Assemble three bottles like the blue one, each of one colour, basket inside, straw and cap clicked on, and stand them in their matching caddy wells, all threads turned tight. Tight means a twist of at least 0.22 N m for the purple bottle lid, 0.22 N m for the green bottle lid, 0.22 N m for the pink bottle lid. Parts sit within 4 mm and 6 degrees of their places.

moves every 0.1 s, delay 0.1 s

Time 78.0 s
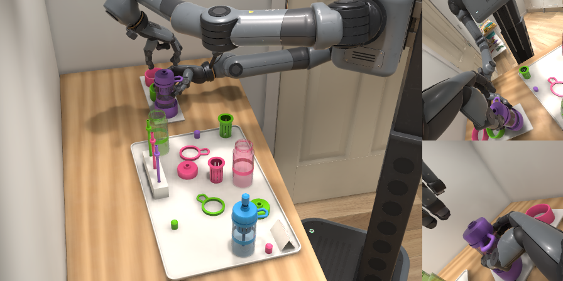C539 R465772644442525422420500560050t517513624i527580625m506580625r486543557e599747669 L463738630500600500408500460049t517486624i527420625m506421625r487460567e505678568

L500496442500492499500t500491500i499512500m500506500
L500498442500492499500t500492500i499507500m500506500
L500501442500492499500t500497500i500505500
L500504442499492500500m500501500e517494461
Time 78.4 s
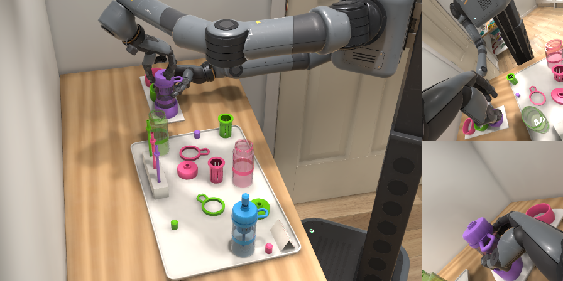C539 R465772644442526422420500560050t517513624i527580625m506580625r486543557e599747669 L463735605500600501414500450026t517475624i525433625m506432625r487460567e509673545

L500506442499492500500t500497499i500504499m500503499e519493465
L500507443500492500500t500498500i500501500m500501500e518495469
L501508443500492500500m500501500e518496472
L500509443499492500500i500499500e516496477
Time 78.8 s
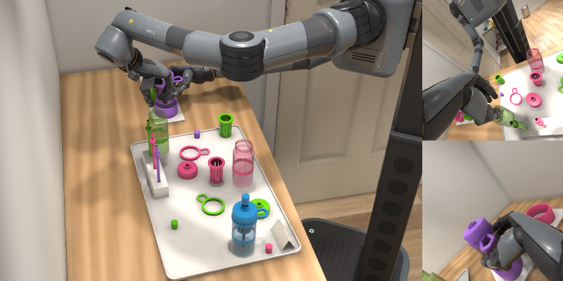C539 R465772644442526422420500560050t517513624i527580625m506580625r486543557e599747669 L463737580499600500420500439020t517472623i525436625m506435624r487460567e517671529

L500510445499493500500e516496481
L500509451500494500500
L500507463500495500500
L500505475499496500500
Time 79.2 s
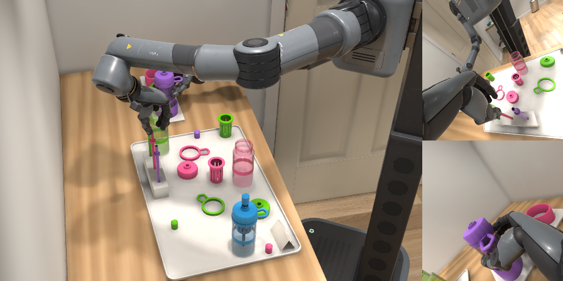C539 R465772644442526423420500560050t517513624i527580625m506580625r486543557e599747669 L464741557499600500427499431020t517472624i525435625m506435625r487460567e524669520

L500503488
L500501497
hold
hold
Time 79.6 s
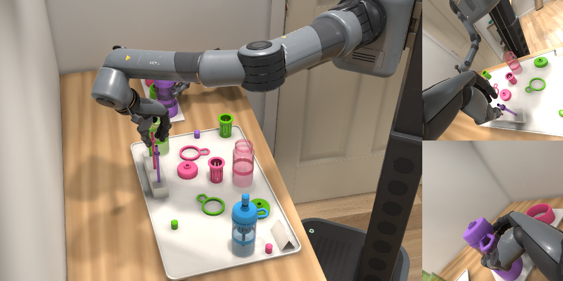C539 R465772644442526423420500560050t517513624i527580625m506580625r486543557e599747669 L464743550499600500430499429020t517472624i525435625m506435625r487460567e525670518

hold
L502508501501500499500
L503517502
L502520501
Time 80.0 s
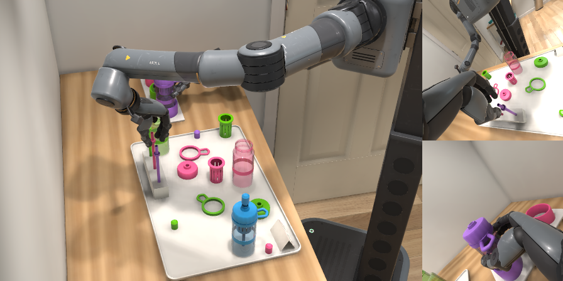C539 R465772644442526423420500560050t517513624i527580625m506580625r486543557e599747668 L464744550499600500430500429020t517472624i525435625m506435625r487460567e525670518

L500517500500499500500
L500510500
hold
hold
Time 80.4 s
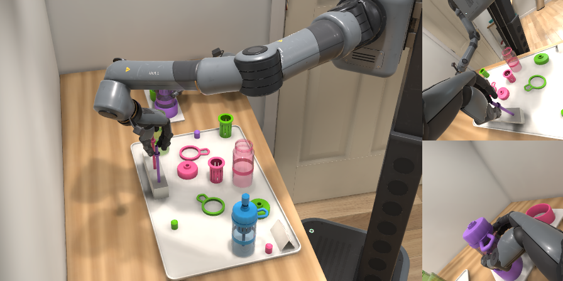C539 R465772644442526423420500560050t517513624i527580625m506580625r486543557e599747668 L464751550500600500431500428020t517472624i525435625m506435625r487460567e524673519

L500500500t500497500i500503500m500503500
Lt500494500i500505500m500505500
Li499505500m500506500
Lt500495500i499506500m500506500
Lt500495500i499506500m500506500
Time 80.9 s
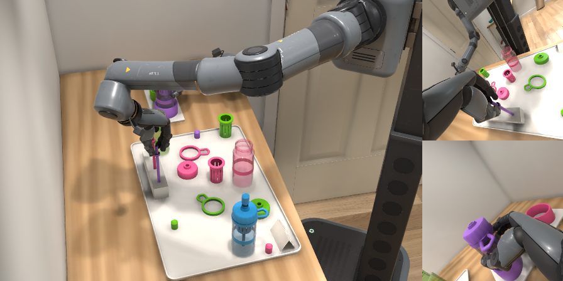C539 R465772644442526423420500560050t517513624i527580625m506580625r486543557e599747668 L464751550500600500431500428012t517467624i525439625m506439625r487460567e524673519

Lt500495500i499506500m500506500
Lt500495500i499506500m500506500
Lt500495500
Lt500497499i500503499m500501499
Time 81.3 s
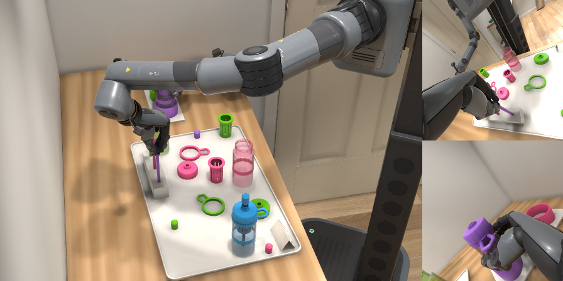C539 R465772644442526423420500560050t517513624i527580625m506580625r486543557e599747668 L464751550500600500431500428001t517463624i524445625m506446625r487460567e524673519

Lt501494497i500503498m500502498r500500497
hold
Lt501492498i500505499m500504499r500500497
Lr500500497
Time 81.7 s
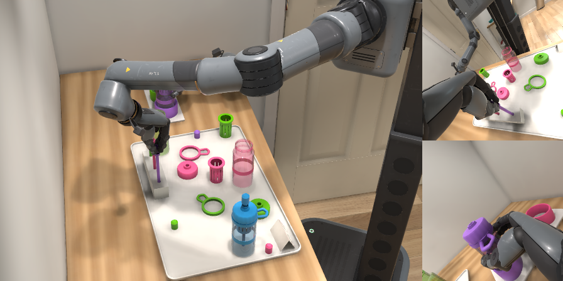C539 R465772644442526423420500560050t517513624i527580625m506580625r486543557e599747668 L464751550500600500431500428000t517462623i524446625m506447624r487460564e524673519

hold
Rt504530494i500485498m499487498
L500499500m500504498r500499498
L500492500
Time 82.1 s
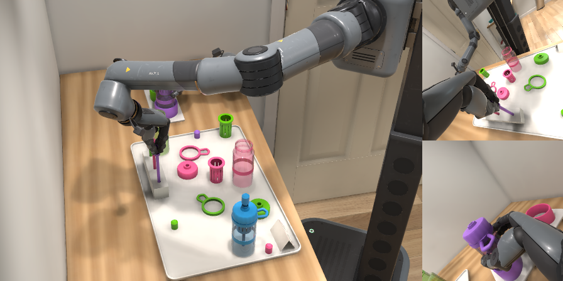C539 R465772644442526423420500560050t517513624i527580625m506580625r486543557e599747668 L464751550500600500431500428000t517461624i524447626m506447625r487460562e524673519

L500485500
L500480500
L500478501
L500475501
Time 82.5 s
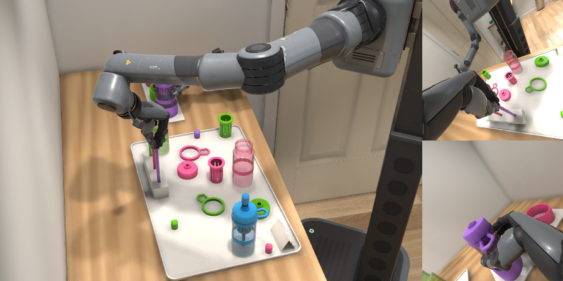C539 R465772644442526423420499560050t518513624i527580625m506580625r486543557e599747669 L464744550500600500431500428000t517462624i524447626m506448625r487459560e525671518

L501473500e503487498
L500466500
L500459501
L500452503
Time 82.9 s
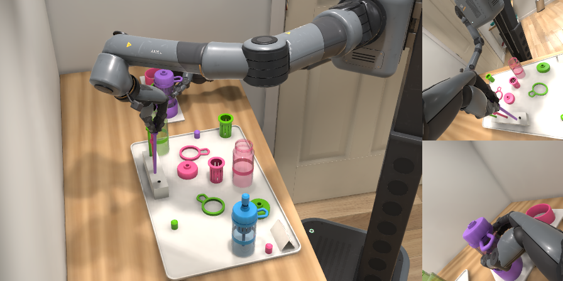C539 R465772644442526423420499560050t518513624i527580625m506580625r486543557e599747669 L464731551500600500430500428000t517462624i524447626m506448625r487459560e527666517

L501449507
L500452513
L500458519
L500466526
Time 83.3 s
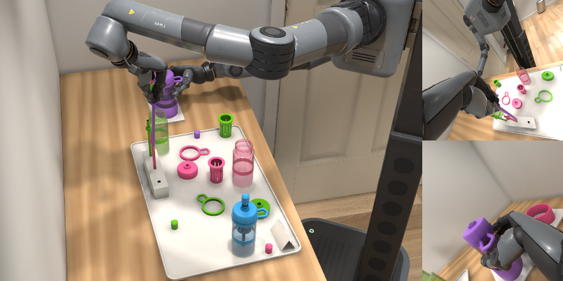C539 R465772644442526423420499560050t518513624i527580625m506580625r486543557e599747669 L465710554500600500431500428000t517462624i524447626m506448625r487459560e529661517

L500472533e492492510
L500477540500499500500
L499482547
L500490553
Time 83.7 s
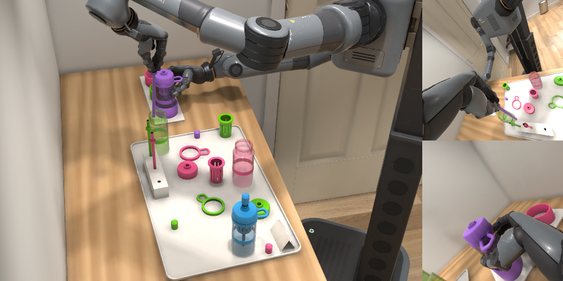C539 R465772644442526423420499560050t518513624i527580625m506580625r486543557e599746669 L465699570500600500431500428000t517462624i524447626m506448625r487459560e525658520

L499495557
L499501558500499500500e482501525
L500505558e484500526
Rt502530493i500485497m499486497 L500509558
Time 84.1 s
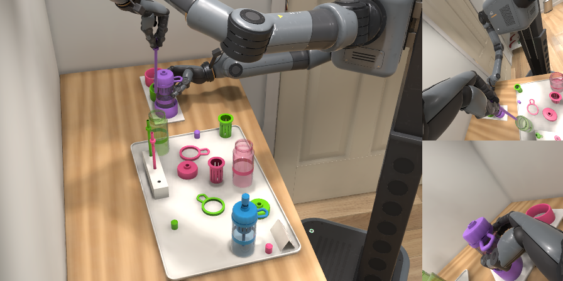C539 R465772644442526423420499560050t518513624i527580625m506580625r486543557e599746669 L464697594500600500432500427000t517462624i524447626m506448625r487459560e518658530

L500512557501499501500
L499514556
L499515553e486506534
L500516548e489504533
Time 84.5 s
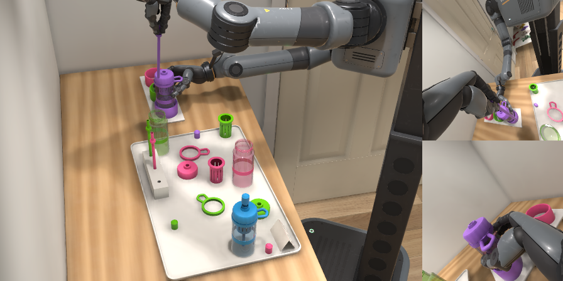C539 R465772644442526423420500560050t518513623i527580624m506580625r486543557e599747668 L464702619500600500432500427000t517462624i524447626m506448625r487459560e510661544

L500515542
L500513533500499500500
L499510526
L499508518
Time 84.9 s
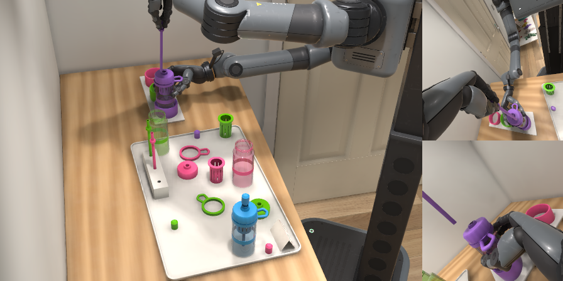C539 R465772644442526423420500560050t518513623i527580624m506580625r486543557e599747668 L464708635500600499433500426000t517462624i524447626m506448625r487459560e506663557

L500505512501500501500
L500502506
hold
L500500500
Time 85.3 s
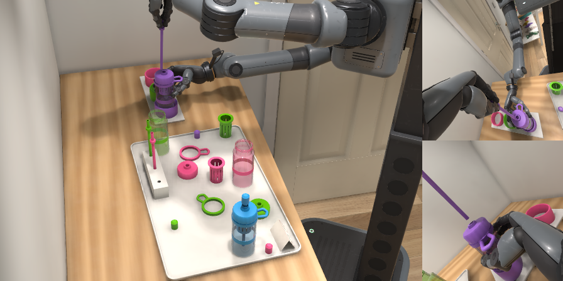C539 R465772644442526423420500560050t518513623i527580624m506580625r486543557e599747668 L464710640500600500433500426000t517462624i524447626m506448625r487459560e505665562

hold
hold
L499501500500500498500
Ri500485498m499486497 L498501499500500496500
L497501499500500495500
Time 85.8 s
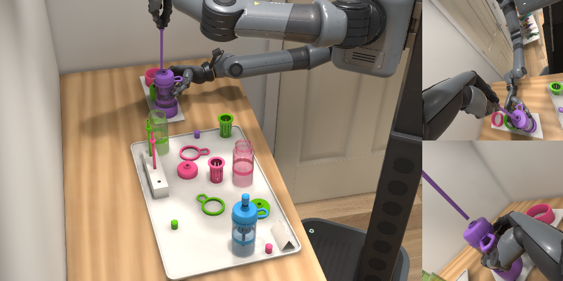C539 R465772644442526423420499560050t517513623i527580624m506580625r486543557e599747668 L464711640501600500433501426000t517462624i524447626m506448625r487459560e505665562

L497501499500500496500
L499501500500500497500
hold
L500500500
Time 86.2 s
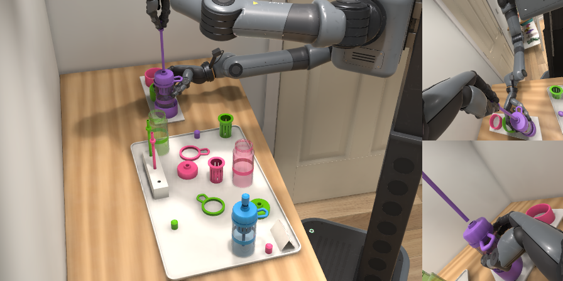C539 R465772644442526423420500560050t517513623i527580624m506580625r486543557e599747668 L463711640507600501433505426000t517462624i524447626m506448625r487459560e505666565

hold
L500501500
L499503500
L499504500
L500505500
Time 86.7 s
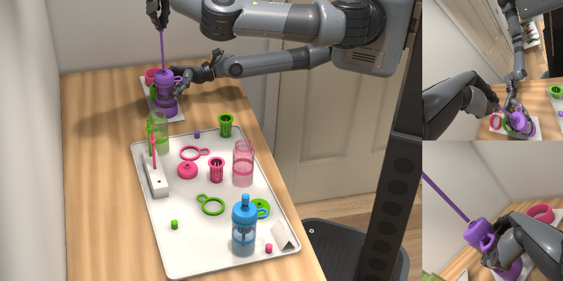C539 R465772644442526423420500560050t517513623i527580624m506580625r486543557e599747668 L463712640507600500433505426000t517462624i524447626m506448625r487459560e505667566

L500506500
L500506500
L500505500
L500505500
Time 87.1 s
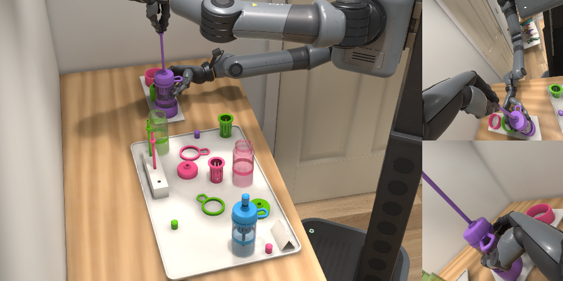C539 R465772644442526423420500560050t517513623i527580624m506580625r486543557e599747668 L463714640507600500433505426000t517462624i524447626m506448625r487459560e505668566

L500505500
L500505500
L500505500
L500505500
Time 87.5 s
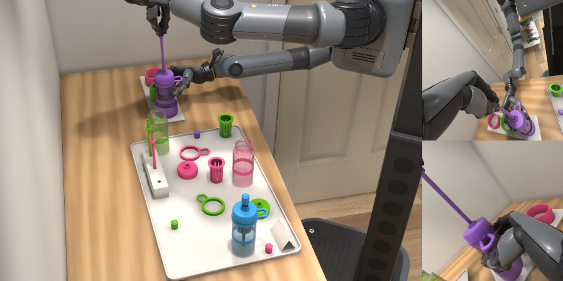C539 R465772644442526423420500560050t517513623i527580624m506580625r486543557e599747668 L463716640507600500433505426000t517462624i524447626m506448625r487459560e505669565

L500505500
hold
L500501500
hold
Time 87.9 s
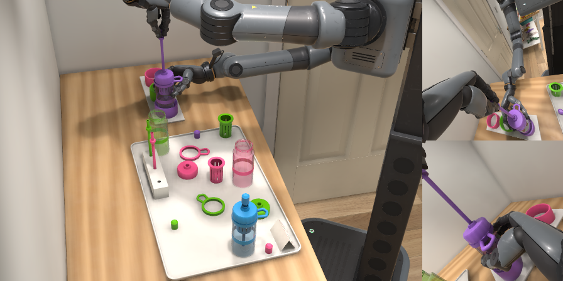C539 R465772644442526423420500560050t517513623i527580624m506580625r486543557e599747668 L463718640507600500433505426000t517462624i524447626m506448625r487459560e505670565

hold
L500506500e500499500
L501512500499500501500
L501516500
L501517500
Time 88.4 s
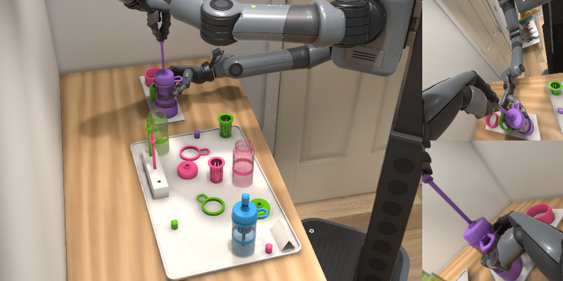C539 R465772644442526423420499560050t517513623i527580624m506580625r486543557e599746669 L463721640506600500433504426000t517462624i524447626m506448625r487459560e505670565

L500518500
L500520500
Rt501530494i500485498m499486497 L500519500
Ri500485498m499486497 L500516500
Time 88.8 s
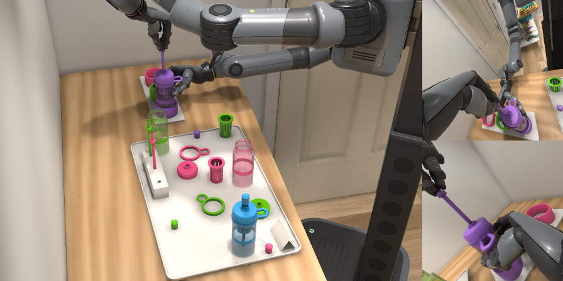C539 R465772644442526423420499560050t517513623i527580624m506580625r486543557e599746669 L463729640506600499433504426000t517462624i524447626m506448625r487459560e505674566

Ri500485498m499486497 L500508500
Ri500485498m499486497
Ri500485498m499486497 L500500500
Rt502530494i500485498m499486497
Ri500485498m499486497 L500502500
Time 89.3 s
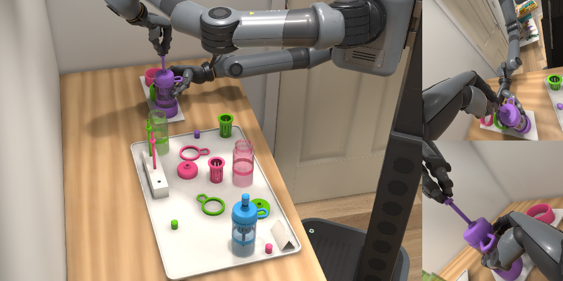C539 R465772644442526423420500560050t517513624i527580624m506580625r486543557e599746669 L463733640506600499433504426000t517462624i524447626m506448625r487459560e505676566

Ri500485498m499486497 L500509500
Ri500485498m499486497 L500517500e501505501
Ri500485498m499486497 L500523500e500508504
Ri500485498m499486497 L500525501501500499500e501510505
